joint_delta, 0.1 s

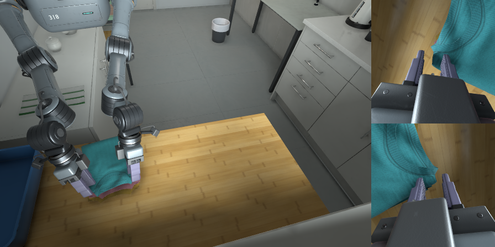R joints 58 -19 6 37 27 -69 -100, 762 -62 973, 39 16 -91, 92 -16 36, 34. L joints 58 -19 9 38 32 -69 -107, 763 82 971, 39 -16 -91, -92 -17 -36, 34. Torso joints 468. Base. Camera 1095 124 1600, -59 24 -77, 35 94 3

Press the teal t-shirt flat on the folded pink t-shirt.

R507502505490491512504500 L508502503488490514506501
